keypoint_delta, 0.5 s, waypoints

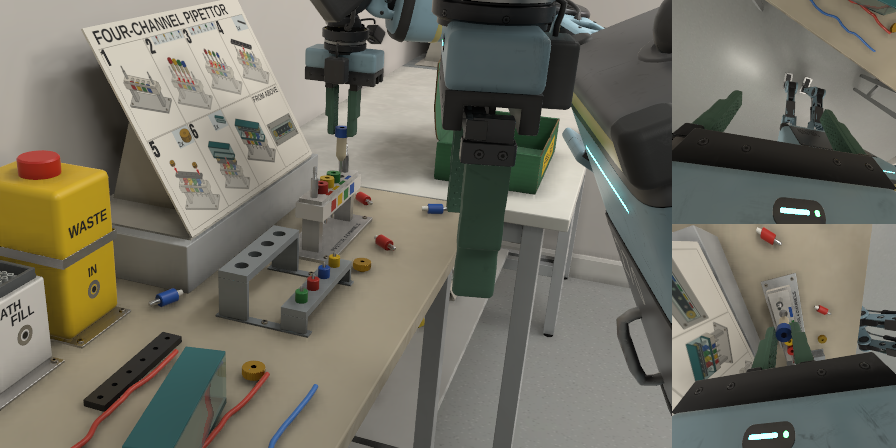R 23 331 1208, 1 100 1, 93 0 -35, 21. L 84 176 431, 0 100 0, 10 0 99, 110. Base. Camera 502, 1 38 93, 100 -4 0

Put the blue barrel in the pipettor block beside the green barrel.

R498529499519500493480500508 L500500500 B500500500
